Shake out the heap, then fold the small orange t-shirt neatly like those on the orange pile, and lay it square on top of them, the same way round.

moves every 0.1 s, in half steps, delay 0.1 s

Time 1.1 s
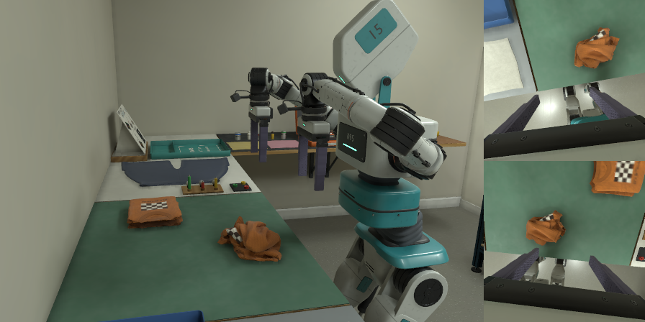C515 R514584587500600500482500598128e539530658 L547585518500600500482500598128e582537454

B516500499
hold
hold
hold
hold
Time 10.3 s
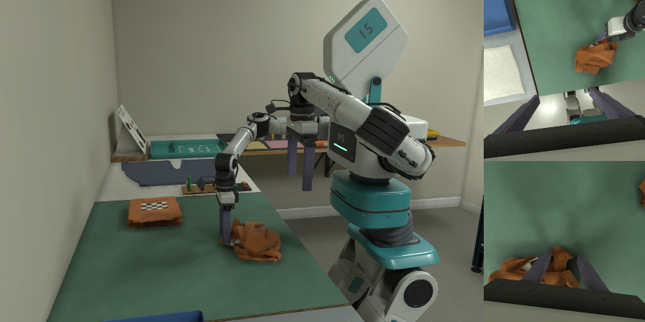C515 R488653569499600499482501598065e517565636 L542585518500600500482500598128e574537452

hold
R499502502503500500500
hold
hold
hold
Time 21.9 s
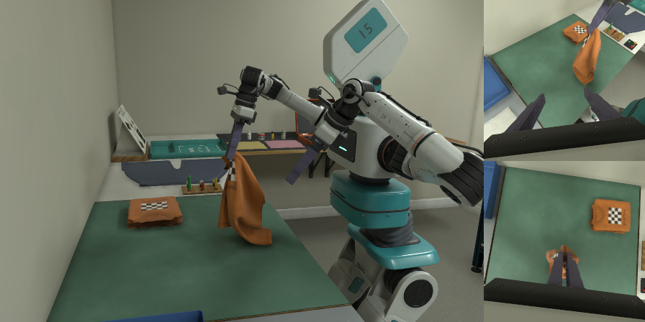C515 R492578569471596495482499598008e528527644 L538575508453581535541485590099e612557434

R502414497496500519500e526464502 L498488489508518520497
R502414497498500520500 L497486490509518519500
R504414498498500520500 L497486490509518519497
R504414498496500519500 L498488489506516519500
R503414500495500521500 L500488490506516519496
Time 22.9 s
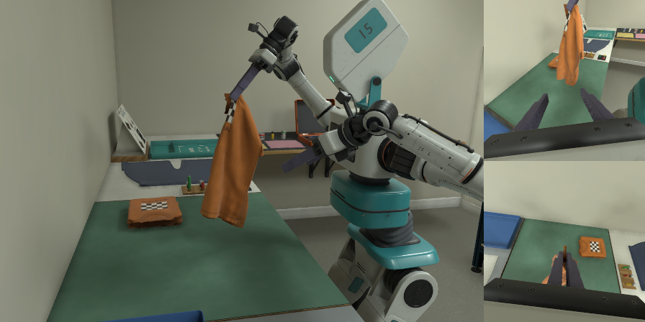C515 R494530568438577488482500598008e544509643 L537568502444553563573496568082e637567436

R501452498498500513500 L500492493505510511500
R500476500 L500496497503504507500
R500492500 L500500500500502503497
L499500502500500500497
hold
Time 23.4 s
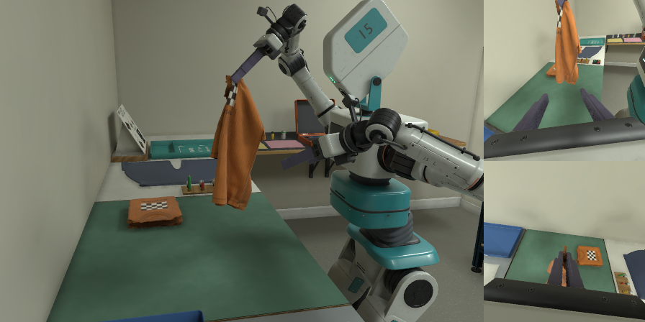C515 R494519567431571487482500598008e548505642 L537566501445546570579500562082e640568437

hold
L502500501500500500497
hold
hold
hold
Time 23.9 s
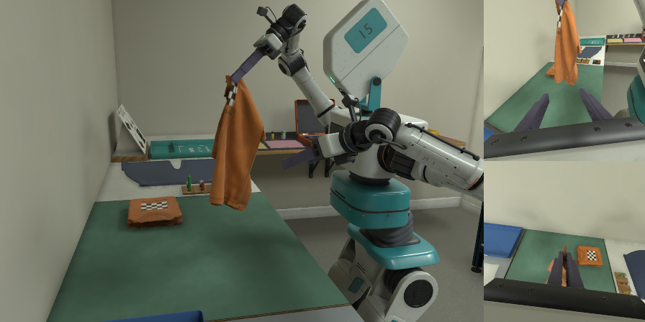C515 R494519567431571487482500598008e548505642 L537566501445547569578500562079e640568437

hold
hold
hold
hold
hold
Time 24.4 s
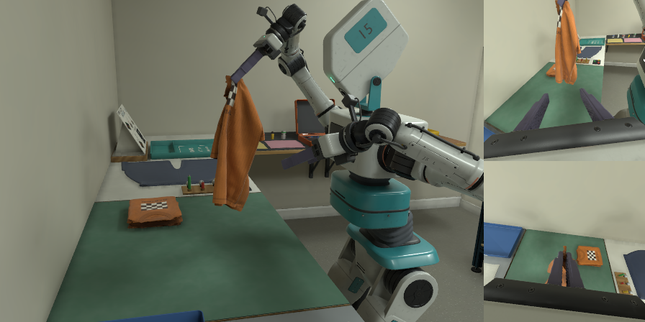C515 R494519567431571487482500598008e548505642 L537566501445546569578500562079e640568437

hold
hold
hold
hold
hold
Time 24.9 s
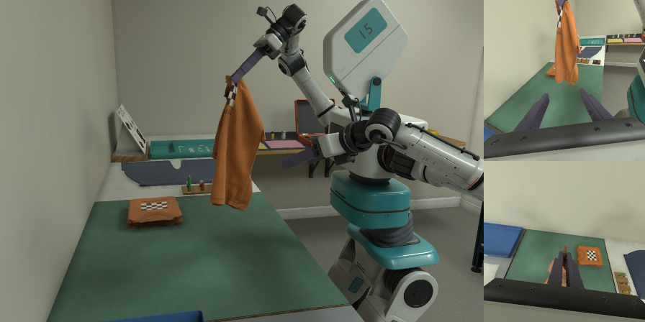C515 R494519567431571487482500598008e548505642 L537566501445546569578500562079e640568437

hold
hold
hold
hold
hold
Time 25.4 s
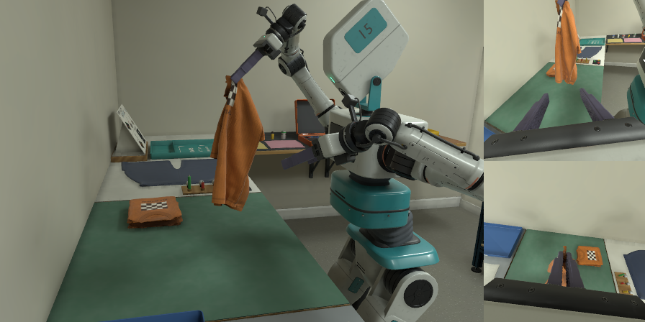C515 R494519567431571487482500598008e548505642 L537566501445546569578500562079e640568437

hold
hold
hold
hold
hold
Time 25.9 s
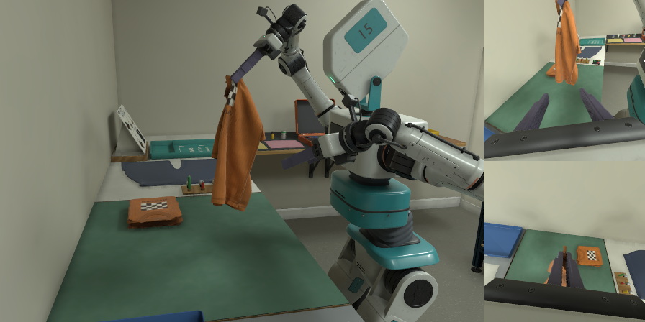C515 R494519567431571487482500598008e548505642 L537566501445546569578500562079e640568437

hold
hold
hold
hold
hold
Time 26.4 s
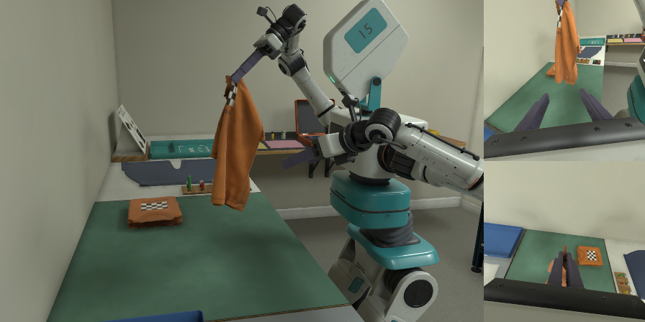C515 R494519567431571487482500598008e548505642 L537566501445546569578500562079e640568437

hold
hold
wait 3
R472566494
R454608491
R496498502
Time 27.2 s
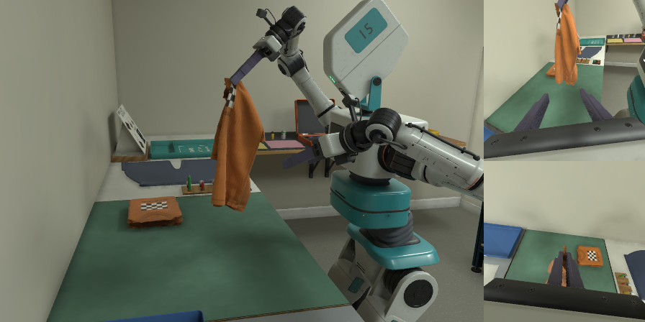C515 R492524567431571487482500598008e545507644 L538566501445546569578500562079e640568437

R547376510
R520468500e514486495 L507498497
R460608491e466532522
R479532502
R540396509
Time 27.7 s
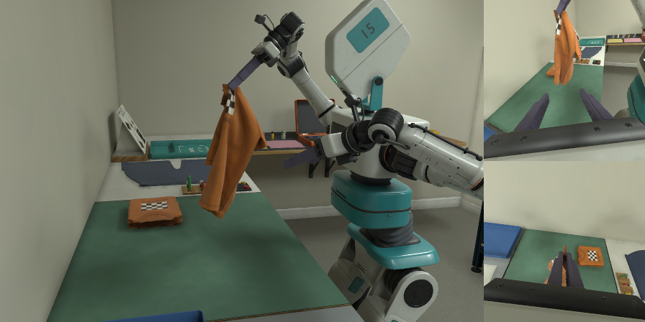C515 R490529566430571488482499598008e544509644 L538566500445546569578500562079e640568437

R526470499
R464606489
R476532500
R542384511e549456474
R555400506
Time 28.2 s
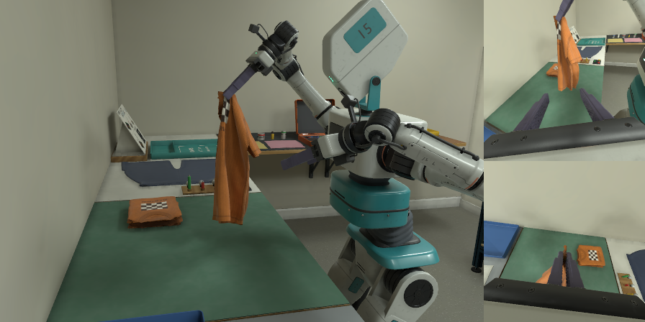C515 R488528567431571488482500598008e544509644 L536567501445547569578499562079e640568437

R511504498
R477540501
R489518502
R506498499
hold
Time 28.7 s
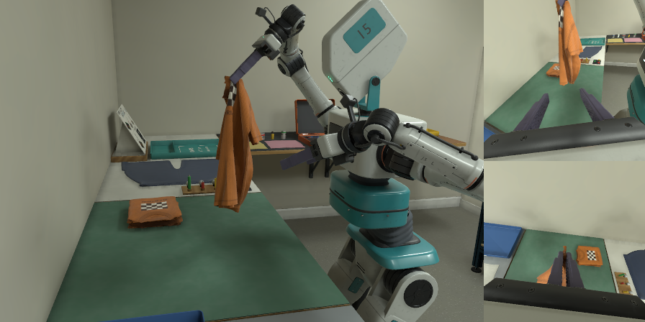C515 R494519568431571487482500598008e548505643 L537566501445547569578500562079e640568437

hold
hold
hold
hold
hold
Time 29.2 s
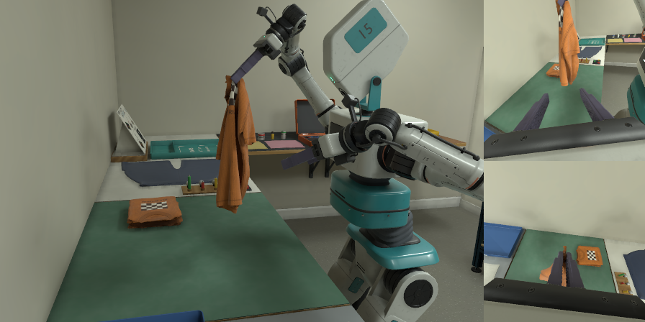C515 R494519568431571487482500598008e548505643 L537566501445546569578500562079e640568437

hold
hold
hold
hold
hold
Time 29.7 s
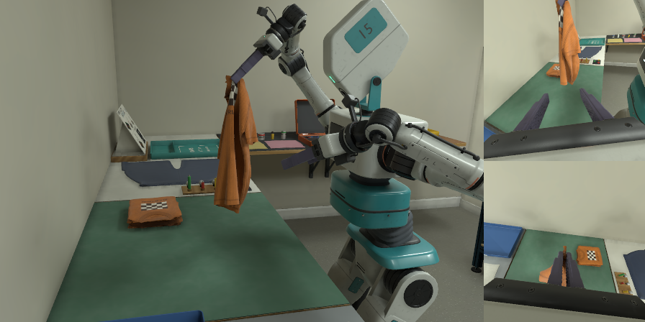C515 R494519568431571487482500598008e548505643 L537566501445546569578500562079e640568437

hold
hold
hold
hold
hold
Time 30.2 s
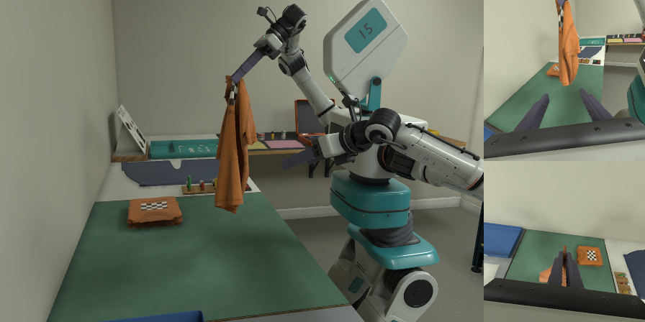C515 R494519568431571487482500598008e548505643 L537566501445546569578500562079e640568437

hold
hold
hold
hold
hold
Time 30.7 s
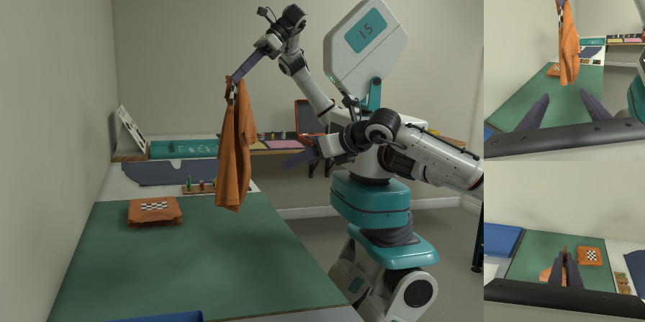C515 R494519568431571487482500598008e548505643 L537566501445546569578500562079e640568437

hold
hold
hold
hold
hold
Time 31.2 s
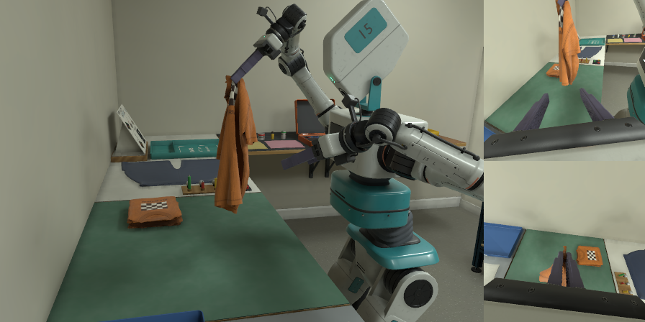C515 R494519568431571487482500598008e548505643 L537566501445546569578500562079e640568437

hold
hold
hold
hold
hold
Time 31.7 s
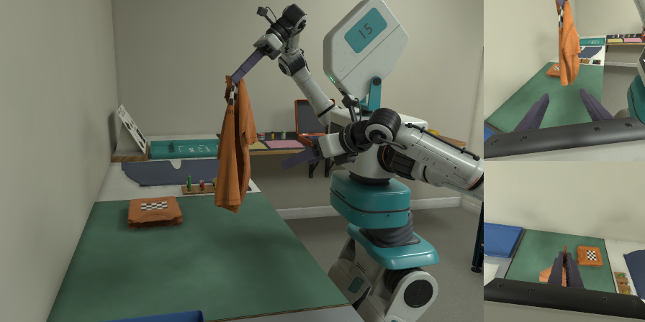C515 R494519568431571487482500598008e548505643 L537566501445546569578500562079e640568437

hold
hold
hold
R513512499501500496500 L498502499497498498500
R527526497501500491500 L497506498495494494500
R542540496502502484500 L495508496494490491500
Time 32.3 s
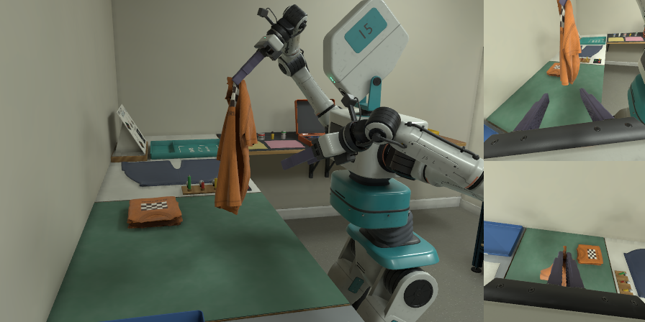C515 R496521567432573487482500598008e548505643 L537566500445548568577500563079e639568437

R554552494504502478500 L493510493493488490500
R559556494505500476500 L491512491490486490500
R556556494505500476500 L493512493490486490500
R542560496502500480500 L494510495491486489500
R527566497503500482500 L493510493491486489500
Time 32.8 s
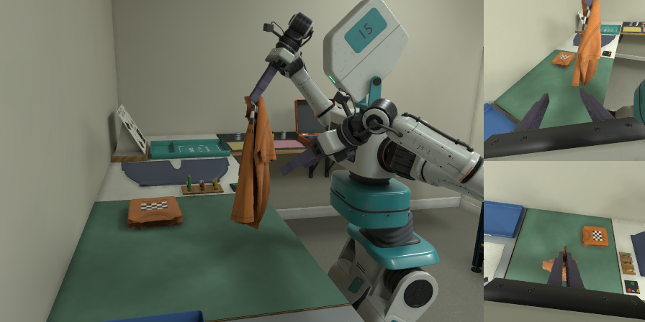C515 R511535566448585491482500598008e546506641 L535569499442559556569498573079e636566436

R513572499502500484500e481518506 L491512491491488489500
R501574498503500485500e478520506 L491512491491486489500
R490572497503500490500e475526504 L493510493491486489500
R481570496500500493500e473528503 L493510493491486489500
R470564493e474528501 L493510493491486489500
